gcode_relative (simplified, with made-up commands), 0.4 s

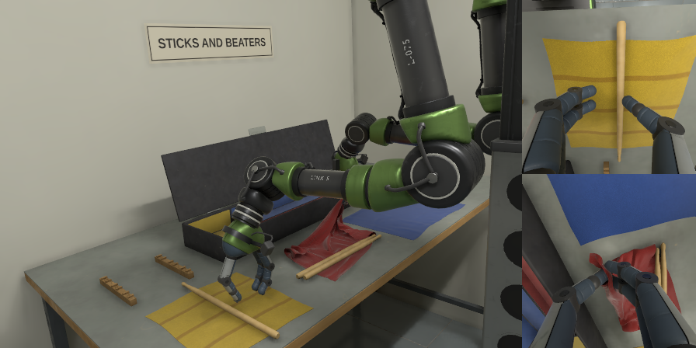R 443 -186 897, 0 0 -100, -98 17 0, 0, tips 0 -7 145, 12 3 147, -12 2 146. L 322 331 860, 0 1 -100, 12 99 1, 36, tips 0 27 145, 12 -26 147, -12 -26 146. Base. Camera -289 822 1295, 72 -65 -24, -68 -73 -8

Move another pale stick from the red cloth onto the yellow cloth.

T2 G91 G1 X2.8 Y-43.0 Z4.5 A-0.1 B0.0 C-14.3 S37.2
